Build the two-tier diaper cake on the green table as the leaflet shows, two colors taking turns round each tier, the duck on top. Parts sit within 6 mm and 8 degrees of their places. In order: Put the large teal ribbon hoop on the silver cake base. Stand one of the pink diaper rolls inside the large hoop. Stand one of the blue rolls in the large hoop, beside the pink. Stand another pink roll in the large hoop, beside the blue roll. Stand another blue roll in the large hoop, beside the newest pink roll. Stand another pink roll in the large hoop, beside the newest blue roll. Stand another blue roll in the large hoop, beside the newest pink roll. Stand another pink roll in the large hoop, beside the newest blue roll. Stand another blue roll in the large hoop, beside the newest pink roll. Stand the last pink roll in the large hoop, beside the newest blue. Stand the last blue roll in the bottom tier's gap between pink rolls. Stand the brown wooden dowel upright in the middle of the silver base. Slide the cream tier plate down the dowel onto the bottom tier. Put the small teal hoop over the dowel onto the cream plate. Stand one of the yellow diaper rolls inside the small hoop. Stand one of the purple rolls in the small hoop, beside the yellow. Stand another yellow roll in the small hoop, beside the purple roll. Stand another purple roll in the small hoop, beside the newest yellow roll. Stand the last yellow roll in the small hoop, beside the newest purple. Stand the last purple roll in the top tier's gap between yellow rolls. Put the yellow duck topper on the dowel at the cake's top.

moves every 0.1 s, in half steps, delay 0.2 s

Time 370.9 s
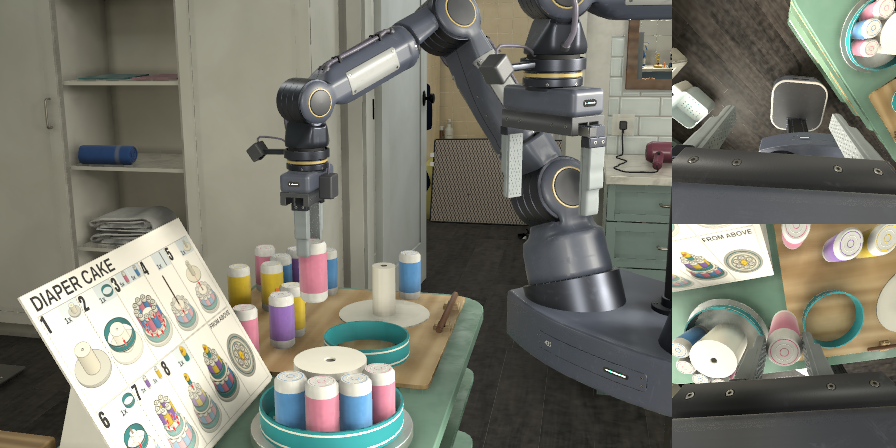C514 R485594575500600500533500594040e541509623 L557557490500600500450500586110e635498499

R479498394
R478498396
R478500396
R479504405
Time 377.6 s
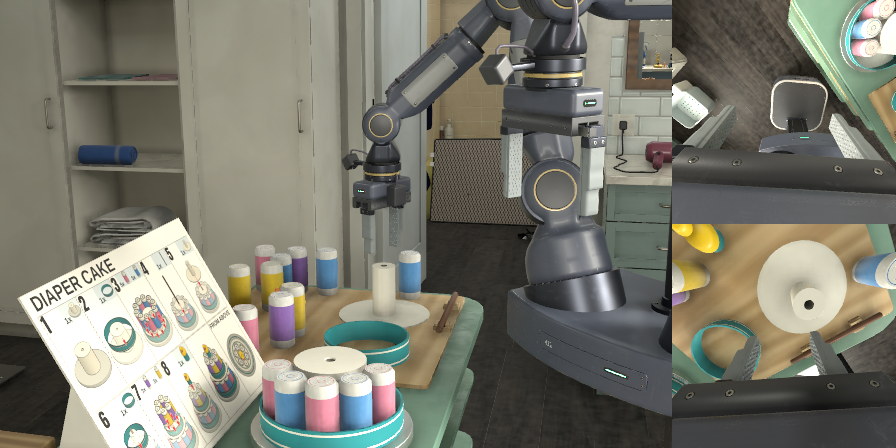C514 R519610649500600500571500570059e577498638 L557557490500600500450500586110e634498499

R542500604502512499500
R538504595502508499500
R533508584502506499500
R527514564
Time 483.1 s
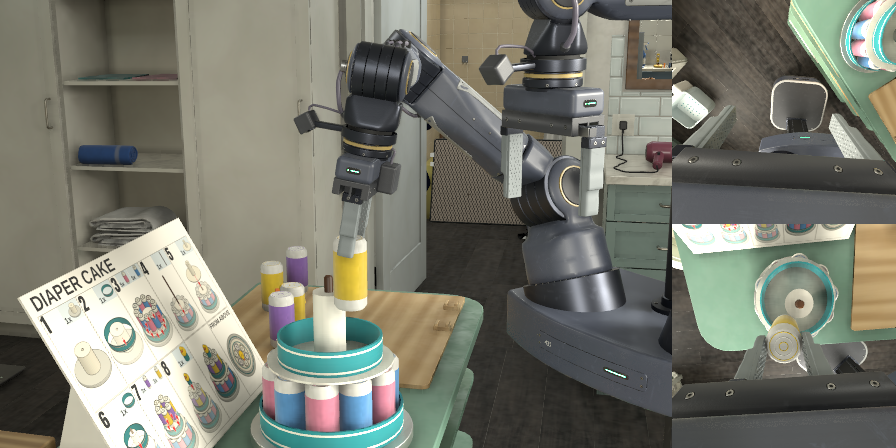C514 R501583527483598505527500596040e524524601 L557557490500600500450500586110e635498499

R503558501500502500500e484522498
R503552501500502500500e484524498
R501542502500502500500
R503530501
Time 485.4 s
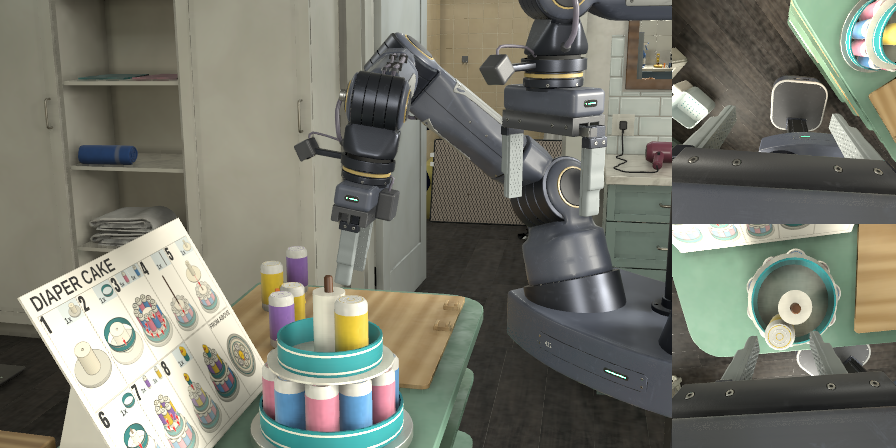C514 R500586532484599504526500597059e524524607 L557557490500600500450500586110e635499499

R487512601499474494500e517490595
R487520601499472494500e519492592
R484522600499472494500e525494585
R482522597500474496500e526498576
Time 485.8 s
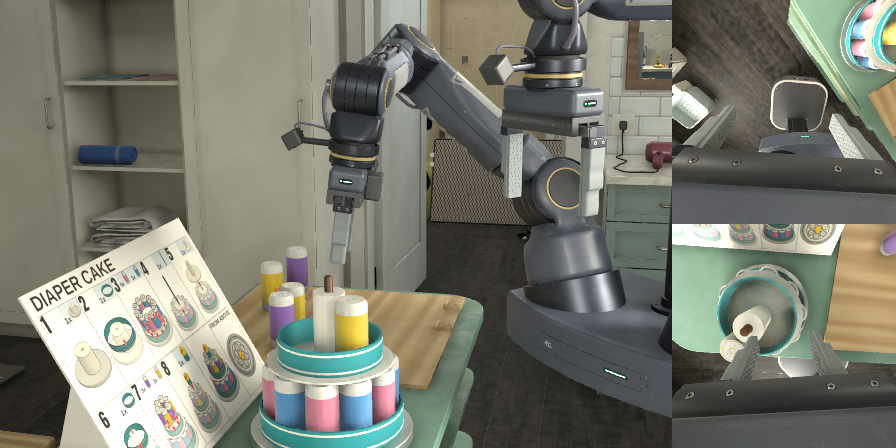C514 R497588553487599500507500600059e527521627 L557557490500600500450500586110e635498499

R480524600502474495500e528502571
R477524599502472495500e527504564
R475522595502472495500e524508557
R471522595502472495500e520512552
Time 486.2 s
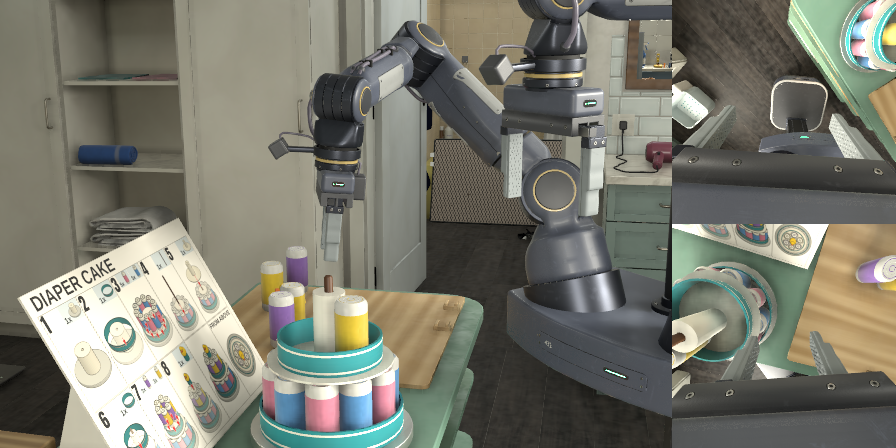C514 R493592571491600499489500599059e532521640 L557557490500600500450500586110e635499499

R466524595502472495500e514516548
R459524593502472495500e505522543
R456524591502472495500e499528538
R454528587502472495500e492534532
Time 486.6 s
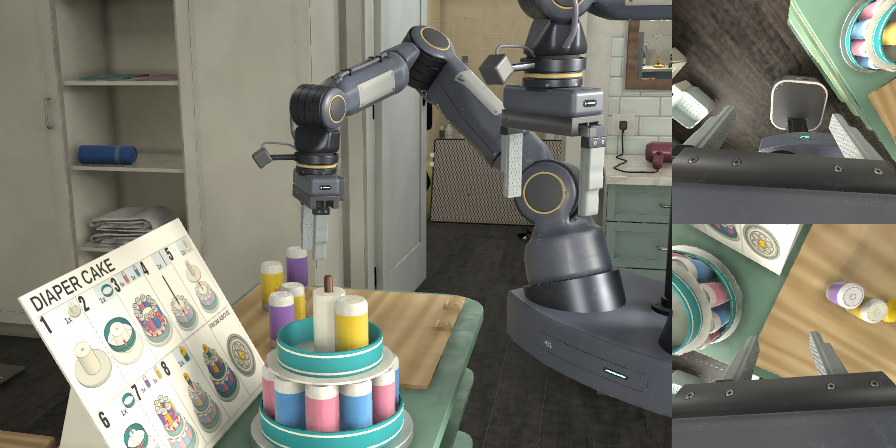C514 R484598594496600498466500594059e537524654 L557557490500600500450500586110e635498499

R455532582503474497500e488538527
R459542572503478497500e483540522
R468546557504484498500e484538518
R481542536502490499500
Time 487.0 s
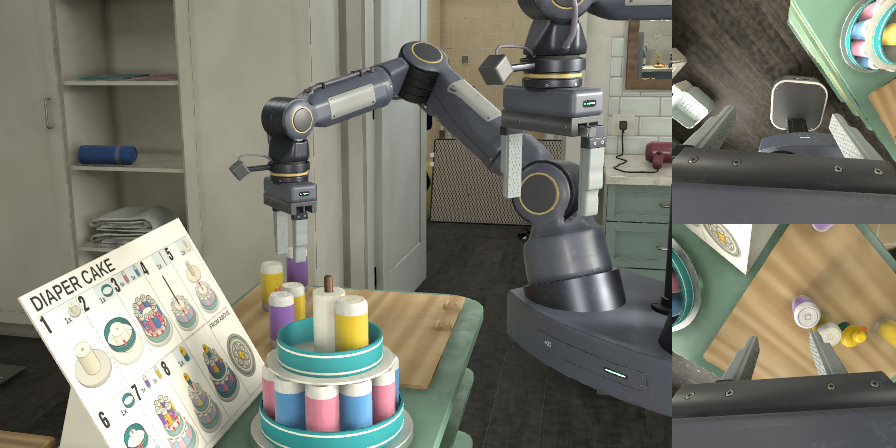C514 R474606611500600499449501586059e535532660 L557557490500600500450500586110e635498499

R493532514
R500518504
hold
hold
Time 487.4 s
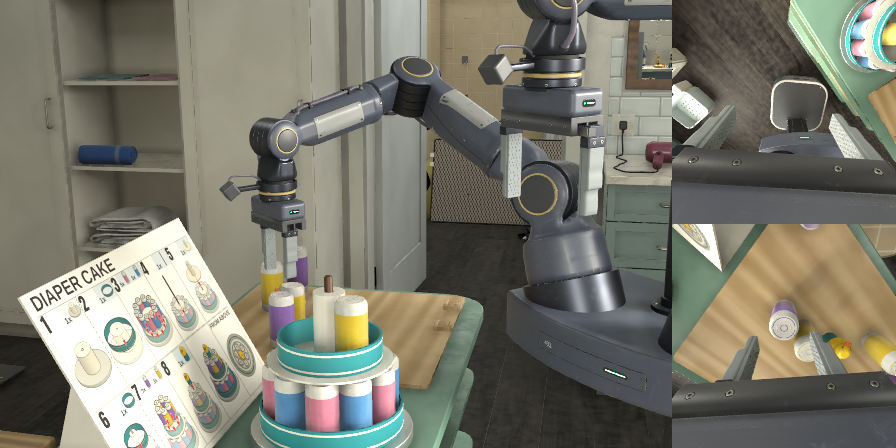C514 R471613617500600499445501583059e533537662 L557557490500600500450500586110e635499499

hold
hold
hold
R503496497
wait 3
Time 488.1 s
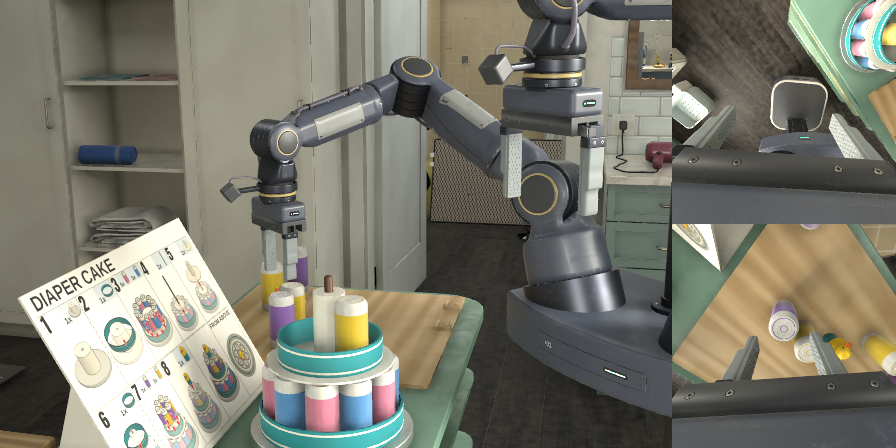C514 R471613616500600499445501584059e533537662 L557557490500600500450500586110e635499499

R502514499
R502532499
R504548498
R504552498
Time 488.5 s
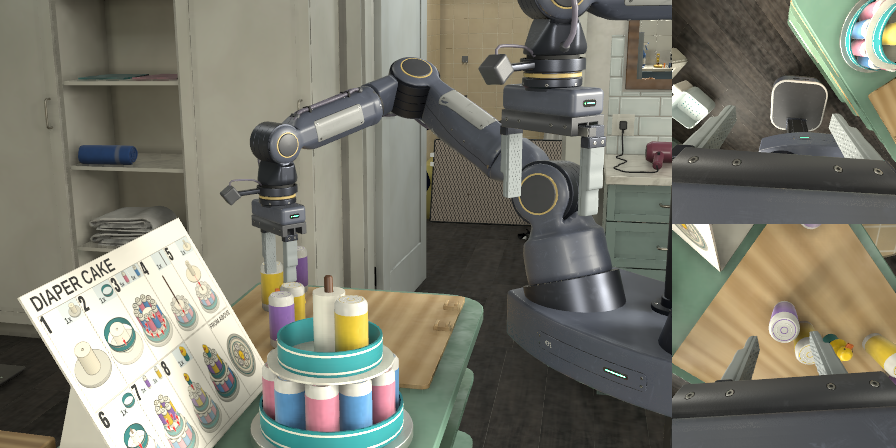C514 R471617616500600499445501584059e532538662 L557557490500600500450500586110e635499499

R502542499e486526504
R502530499e491520504
R502514499e494510502
Re498504501
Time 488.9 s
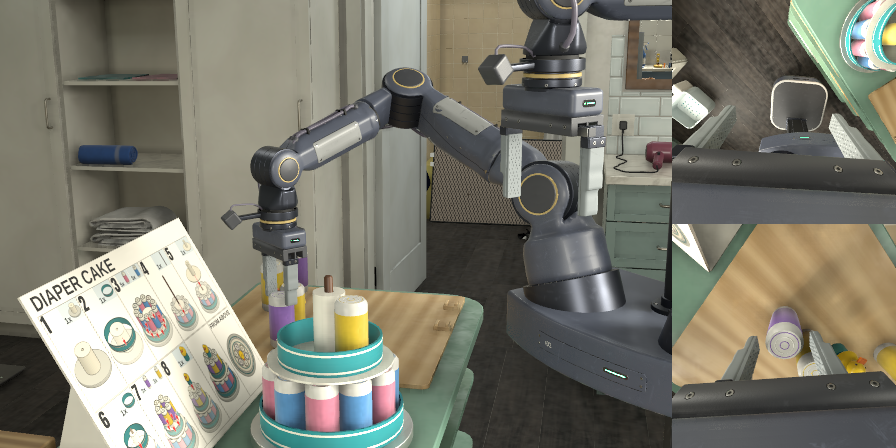C514 R471626616500600499445501584059e529543663 L557557490500600500450500586110e635499499

hold
R504498500501500502475
hold
hold
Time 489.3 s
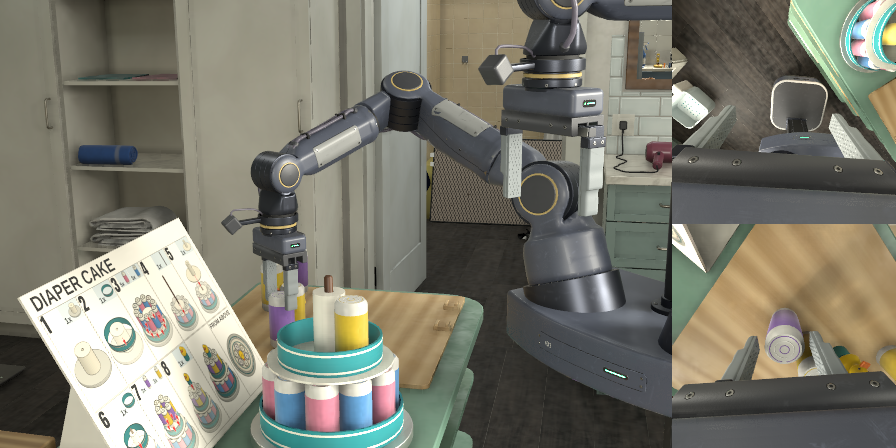C514 R471627616500600500445500584059e529543663 L557557490500600500450500586110e635499499

hold
hold
hold
hold
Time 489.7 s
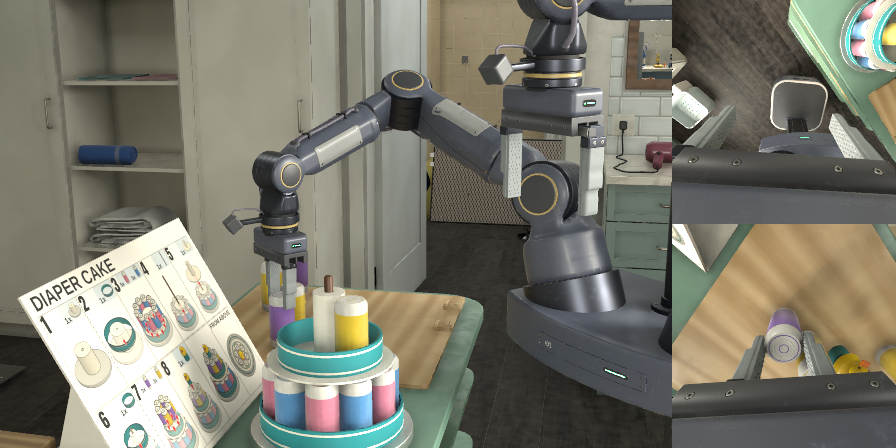C514 R471627616500600500445500584042e529543663 L557557490500600500450500586110e635499499

hold
R502478499
R502454499500500500492
R502424499
R502404499e520462491
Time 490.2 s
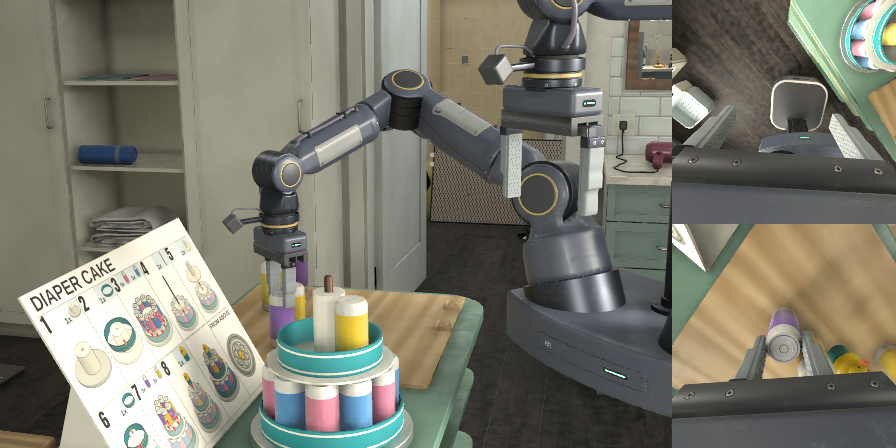C514 R471624616499600500445500584040e531540663 L556557490500600500450500586110e635499499

R504400498e518464490
R505406496e516466487
R508414473502498499504e505470476
R515428444
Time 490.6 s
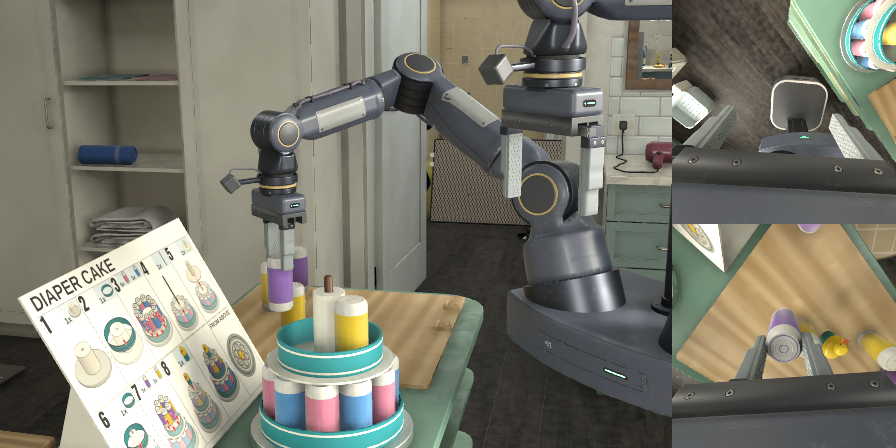C514 R471605616499600500445500584040e535532661 L557557490500600500450500586110e635498499

R518440419
R520446404
R523454401498498501500e471494453
R524458398e469500452
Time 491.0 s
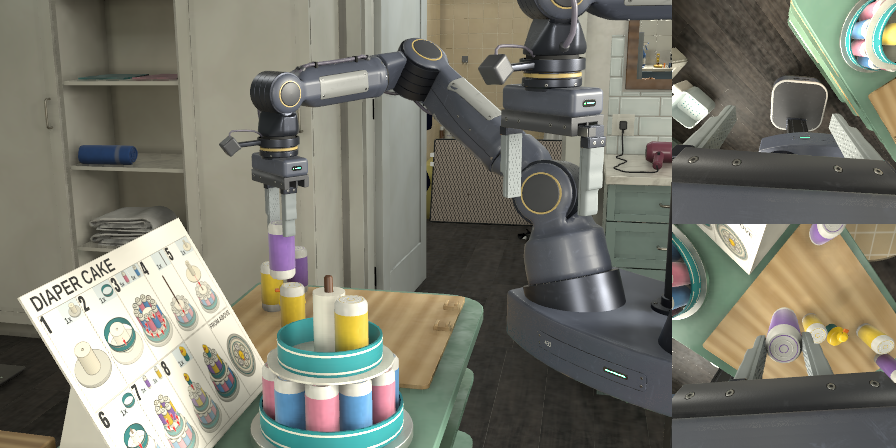C514 R474590603500600501444499583040e533527652 L557557490500600500450500586110e635498499

R522460399500498500500
R522460399500496500500
R524460398
R522460399e471506427
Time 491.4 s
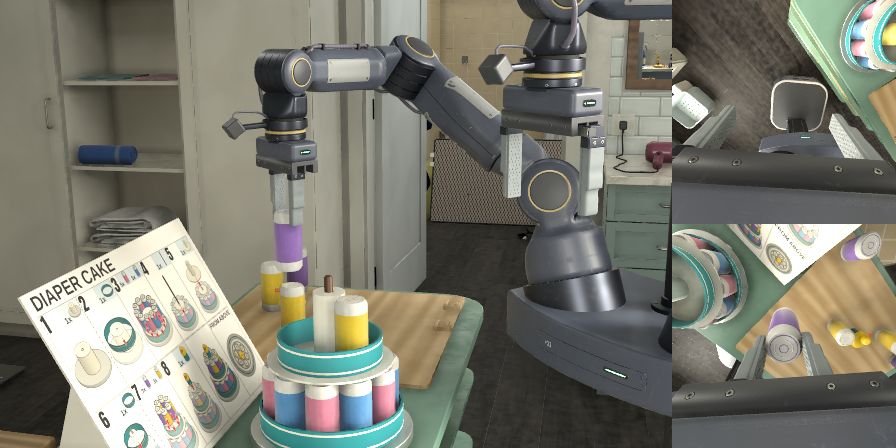C514 R478581581500600500443499582040e527526640 L557557490500600500450500586110e635498499

R522458399500498500500e471508421
R522460399e477508414
R523460401498498501500e484506411
R523462401498498501500e490506404
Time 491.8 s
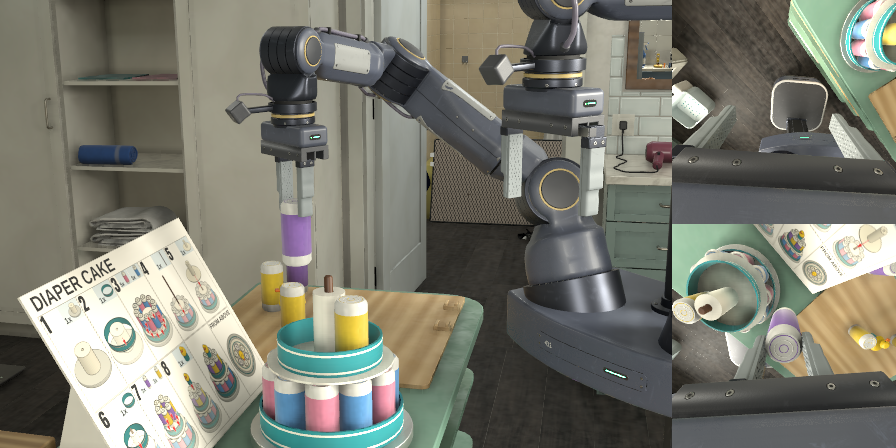C514 R483572559500600500442500581040e521527623 L557557490500600500450500586110e635498499

R522466399500498500500
R522478399500498500500e508500397
R521504411e511504415
R517526432499498503500e504514442
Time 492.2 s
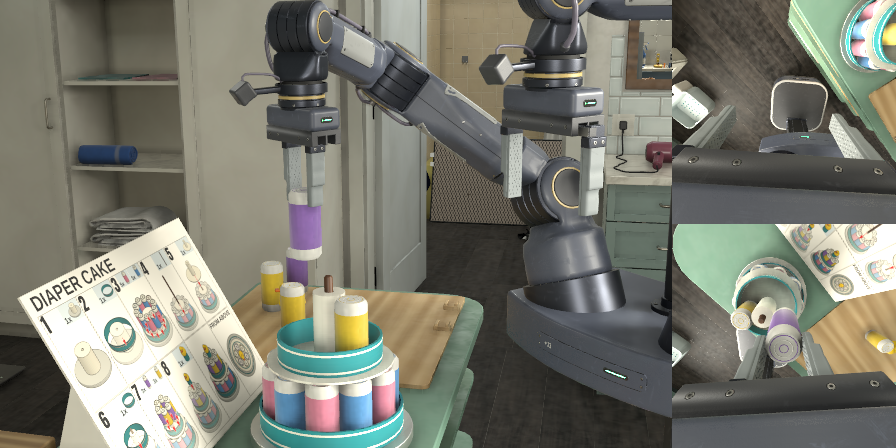C514 R487565537501600500441500580040e521528602 L557557490500600500450500586110e635498499

R510538461
R504536485
R502522499
hold
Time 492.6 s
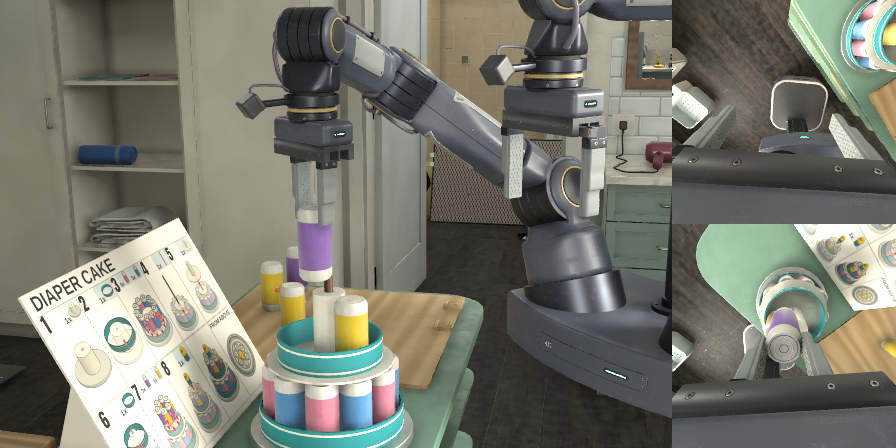C514 R490571524500600500440499580040e521531594 L557557490500600500450500586110e635499499

hold
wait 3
R502500504
hold
hold
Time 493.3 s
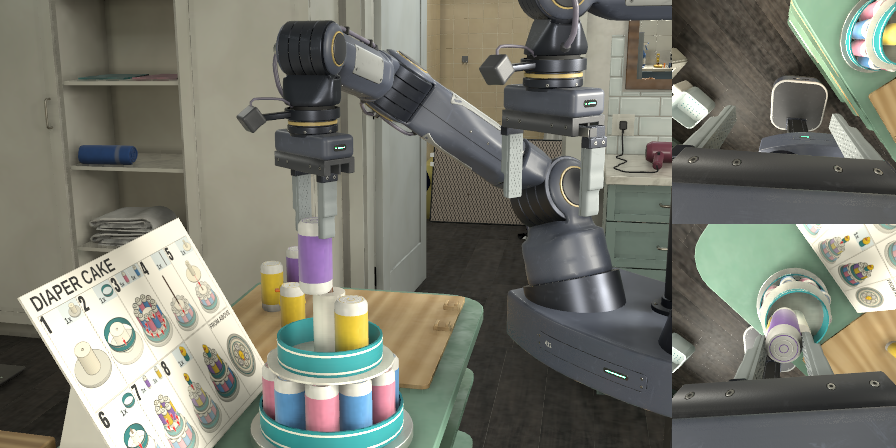C514 R490573524500600500440500580040e521531595 L557557490500600500450500586110e635499499

R501498502
hold
R501502502
R503516501
R503532503
R502548504
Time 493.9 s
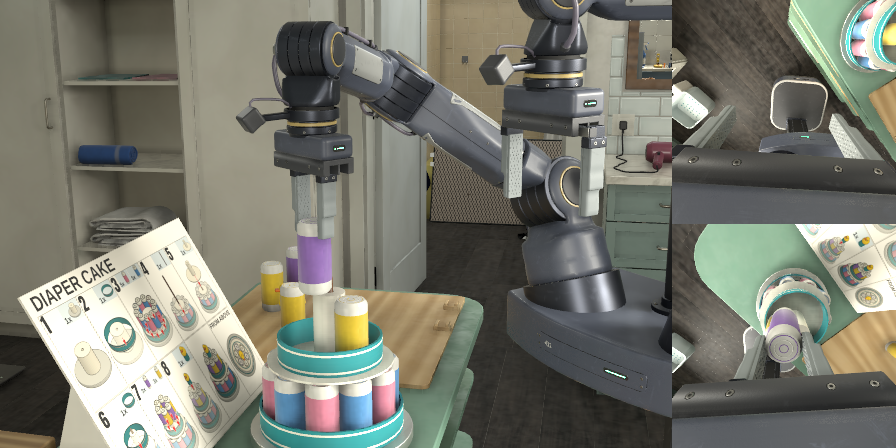C514 R490573525500600500440500580040e520531595 L557557490500600500450500586110e635499499

R501560502
R503564501e481526510
R501560502
R501556502
